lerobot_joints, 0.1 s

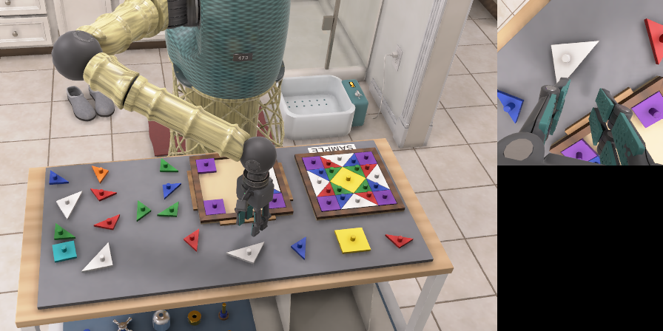R joints 108 31 65 99 103 72 -63, 759 -69 920, 0 0 -100, -81 -59 0, 40. Torso joints 615. Base. Camera 1800 -342 2124, -71 17 -68, 18 98 6
{"j1.pos": 107.7, "j2.pos": 31.0, "j3.pos": 64.8, "j4.pos": 99.0, "j5.pos": 103.4, "j6.pos": 72.5, "j7.pos": -63.3, "grip.pos": 36, "t1.pos": 614.7, "forward.pos": 0.0, "left.pos": 0.0, "turn_left.pos": 0.0}

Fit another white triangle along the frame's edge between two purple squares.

{"j1.pos": 106.5, "j2.pos": 30.2, "j3.pos": 64.5, "j4.pos": 92.9, "j5.pos": 103.7, "j6.pos": 73.0, "j7.pos": -68.0, "grip.pos": 36, "t1.pos": 614.7, "forward.pos": 0.1, "left.pos": 0.0, "turn_left.pos": 0.0}
